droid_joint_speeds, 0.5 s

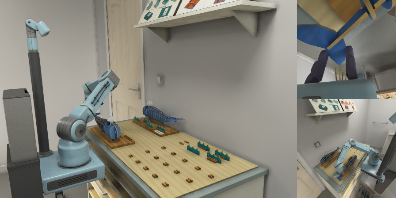R joints -29 58 66 88 -79 85 -71, 300 515 925, 0 0 -100, -48 -88 0, 40. Torso joints 483. Base. Camera -175 -1197 1362, 48 85 -19, 87 -50 -2

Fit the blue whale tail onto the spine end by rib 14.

[-0.01, 0.01, 0.00, -0.01, 0.00, 0.00, -0.01, 0.24, 0.000, 0.000, 0.000, 0.000]
